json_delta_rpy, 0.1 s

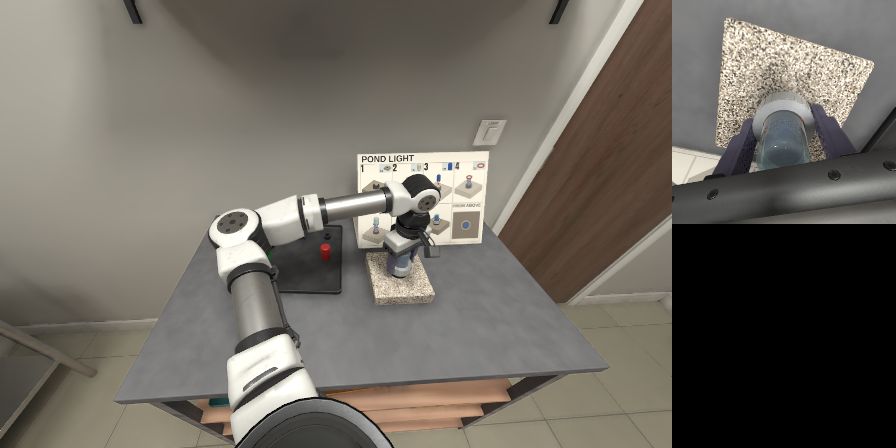R 614 -272 75, 0 0 -100, -33 94 0, 58. Base. Head -12 40. Camera 253 -18 557, 75 -16 -64, -21 -98 0

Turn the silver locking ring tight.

{"arm": {"position": {"x": 0.0, "y": 0.1, "z": 0.0}, "rotation": {"roll": -0.4, "pitch": 0.0, "yaw": -12.7}, "grip": 0.52}}
